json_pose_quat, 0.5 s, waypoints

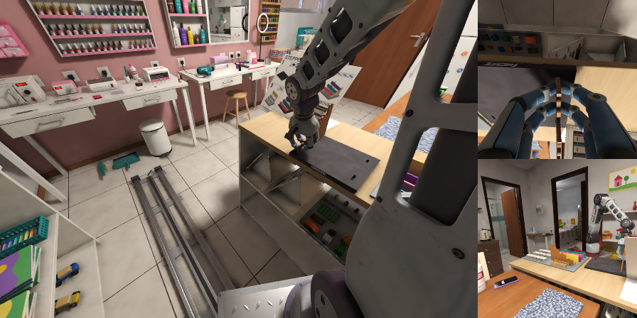R 790 -137 44, 15 -32 -94, 82 56 -6, 0, tips 18 -6 146, 18 9 146, -18 8 146, -18 -7 145. Base. Camera 333 178 407, 75 -11 -66, -14 -99 0
{"arm": {"position": [0.790, -0.137, 0.044], "rotation": [0.140, 0.455, 0.873, -0.108], "gripper": 0.000, "thumb": [0.018, -0.006, 0.146], "index": [0.018, 0.009, 0.146], "middle": [-0.018, 0.008, 0.146], "ring": [-0.018, -0.007, 0.145]}, "base": [0.000, 0.000, 0.000]}

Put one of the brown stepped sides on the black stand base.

{"arm": {"position": [0.786, -0.139, 0.040], "rotation": [0.162, 0.459, 0.870, -0.074], "thumb": [0.018, 0.023, 0.127], "index": [0.018, -0.035, 0.111], "middle": [-0.018, -0.034, 0.112], "ring": [-0.018, 0.034, 0.114]}}
